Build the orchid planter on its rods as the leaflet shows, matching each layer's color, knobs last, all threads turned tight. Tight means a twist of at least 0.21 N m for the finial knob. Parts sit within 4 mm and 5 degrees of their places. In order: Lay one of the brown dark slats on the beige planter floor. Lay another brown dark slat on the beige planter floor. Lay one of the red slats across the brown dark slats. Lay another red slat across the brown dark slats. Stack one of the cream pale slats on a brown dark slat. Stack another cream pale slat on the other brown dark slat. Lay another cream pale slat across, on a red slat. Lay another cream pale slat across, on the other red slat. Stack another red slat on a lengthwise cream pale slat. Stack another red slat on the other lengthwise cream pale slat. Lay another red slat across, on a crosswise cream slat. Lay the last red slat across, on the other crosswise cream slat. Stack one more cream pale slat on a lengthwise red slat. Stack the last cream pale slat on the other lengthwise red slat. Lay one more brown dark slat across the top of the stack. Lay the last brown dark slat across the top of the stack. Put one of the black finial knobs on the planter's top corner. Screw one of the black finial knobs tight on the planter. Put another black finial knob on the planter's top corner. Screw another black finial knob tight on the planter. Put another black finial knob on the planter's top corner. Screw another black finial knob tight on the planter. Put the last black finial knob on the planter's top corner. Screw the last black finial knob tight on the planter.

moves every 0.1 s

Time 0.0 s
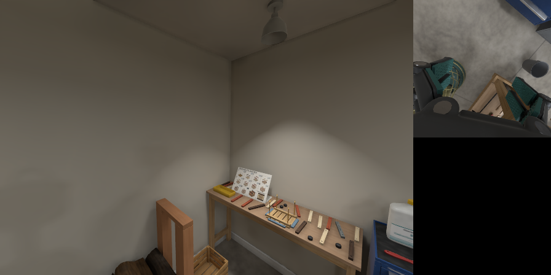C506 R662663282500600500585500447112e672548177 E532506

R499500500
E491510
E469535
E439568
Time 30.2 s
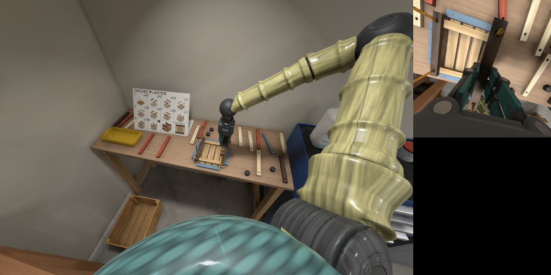C546 R529658396500600500597500477021e615523360 E473546

R500534499
R500534499
R499532500
R499530499
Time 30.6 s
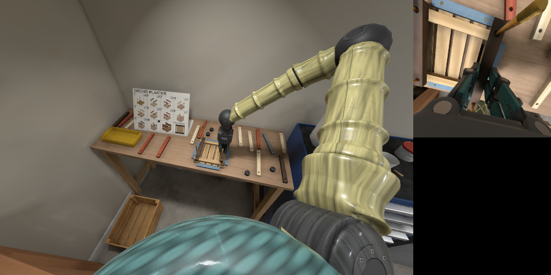C546 R528673396500600500597500477021e609529366 E473546

R500525499
R500518499
R500510499
R500503499
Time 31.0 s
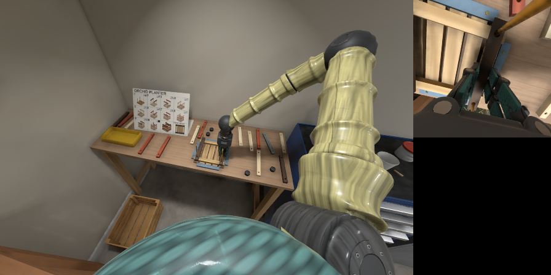C546 R528679396500600500597500477021e606533369 E473546

R499501499500500500510
hold
hold
R500499500
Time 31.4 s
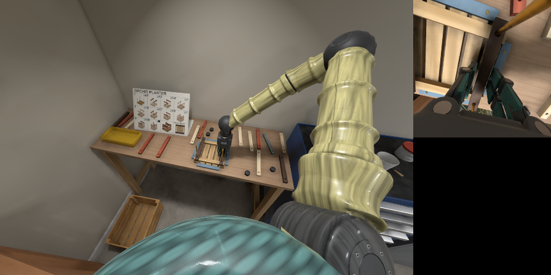C546 R528680396500600500597500477031e605534369 E473546

hold
hold
hold
R499494500
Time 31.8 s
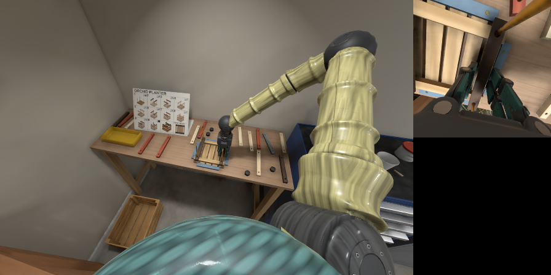C546 R529680396500600500597500477031e606534370 E473546

R500487499
R500476499
R500465500
R499452500
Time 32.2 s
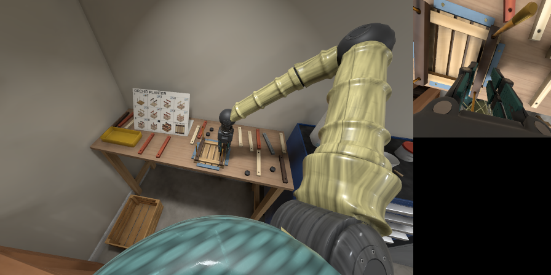C546 R529667396500600500597500477031e610529365 E473546

R498443500
R495438501
R487443502500500499500
R465464506
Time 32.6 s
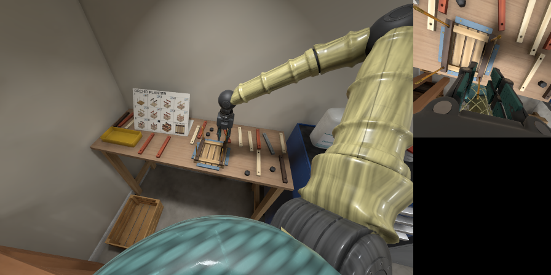C546 R526645396499600501597501477031e616519356 E473546

R444488510
R432501513
R432502513
R435502511
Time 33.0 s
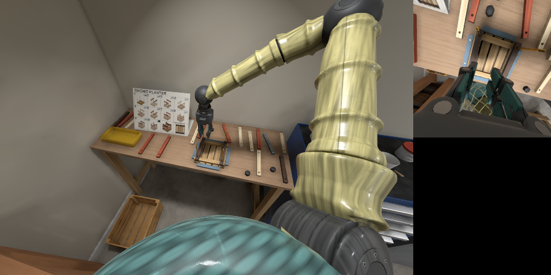C546 R497642402501600500597499477031e591514367 E473546

R436505511e436502521
R435513512e436507519
R435520512
R440528511
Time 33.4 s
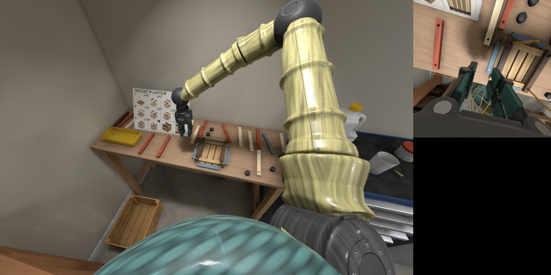C546 R470649407501600499597499477031e564517376 E473546

R444533510
R446538509
R447540510e445533510
R449540509e447534507
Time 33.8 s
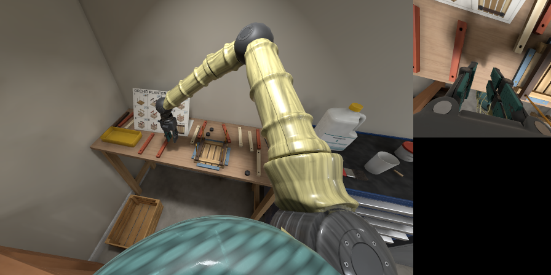C546 R450663412501600499597499477031e539531382 E473546

R452538508e452535504
R460533507
R468526506
R478517504
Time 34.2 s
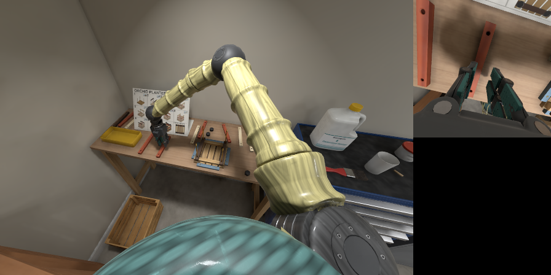C546 R431678415501600499597499476031e521545384 E473546

R486511502
R494505501
hold
hold
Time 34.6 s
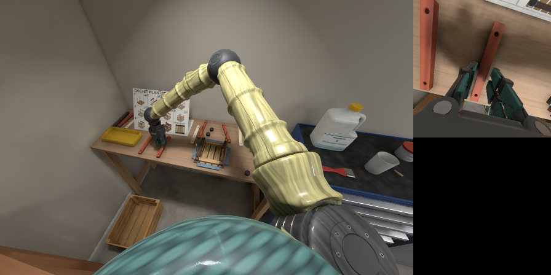C546 R429680416501600500597499476031e518548384 E473546

hold
hold
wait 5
R501502501
R502504501
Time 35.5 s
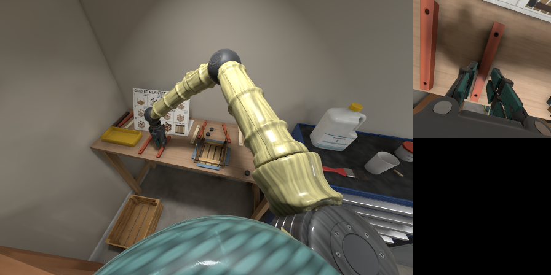C546 R429680416500600500597500476031e518549384 E473546

R502505501
R501506501
R501509500
R500511500
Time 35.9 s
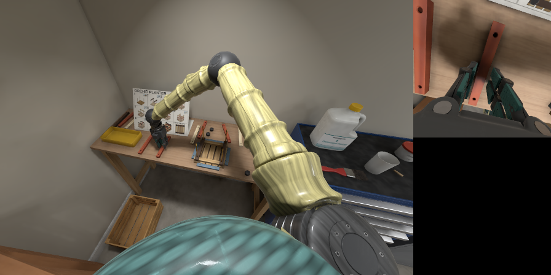C546 R430683416500600500597500476031e518551384 E473546

R500509500
R500506499
hold
hold
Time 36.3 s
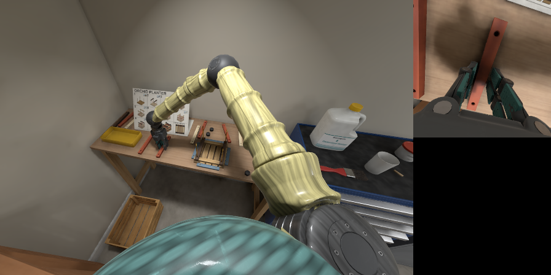C546 R430686416500600500597499476031e517553384 E473546

R499500500
hold
R500500500500500500469
hold
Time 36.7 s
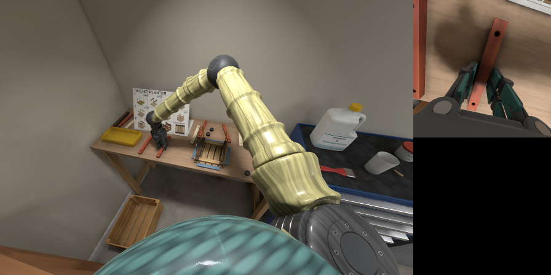C546 R430686416500600500597500476031e517553384 E473546

hold
hold
R500499500
R500495500
